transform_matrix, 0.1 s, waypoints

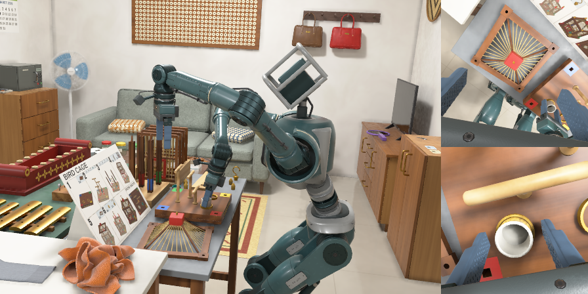R 365 52 67, 24 0 -97, -1 -100 0, 64. L 460 330 362, 0 0 -100, 48 -88 0, 110. Base. Camera 55 1657 689, 16 -96 -24, -98 -17 5
right matrix: 0.972 -0.007 0.237 0.365 -0.007 -1.000 0.000 0.052 0.237 -0.002 -0.972 0.067; gripper: 0.064
left matrix: 0.877 0.480 0.003 0.460 0.480 -0.877 0.001 0.330 0.003 0.001 -1.000 0.362; gripper: 0.110
base: 0.000 0.000 0.000

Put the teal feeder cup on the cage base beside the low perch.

right matrix: 0.969 -0.007 0.248 0.365 -0.006 -1.000 -0.008 0.050 0.248 0.006 -0.969 0.087
left matrix: 0.884 0.467 0.002 0.460 0.467 -0.884 -0.001 0.330 0.001 0.002 -1.000 0.362
